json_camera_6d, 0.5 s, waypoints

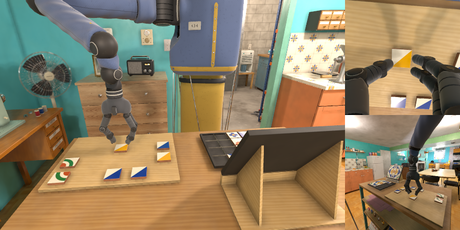R -214 95 762, 2 92 38, 100 -5 8, 38, tips 0 -31 177, 15 30 178, -15 29 178. Camera 1296, -2 -92 -39
{"arm": {"position": [-0.214, 0.095, 0.762], "rotation": [-0.090, -0.378, 0.921, 0.996, -0.049, 0.077], "gripper": 0.038, "thumb": [0.000, -0.031, 0.177], "index": [0.015, 0.030, 0.178], "middle": [-0.015, 0.029, 0.178]}}

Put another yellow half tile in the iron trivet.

{"arm": {"position": [-0.213, 0.118, 0.772], "rotation": [-0.090, -0.378, 0.922, 0.996, -0.049, 0.077], "gripper": 0.039, "thumb": [0.000, -0.031, 0.177], "index": [0.015, 0.029, 0.178], "middle": [-0.015, 0.029, 0.178]}}
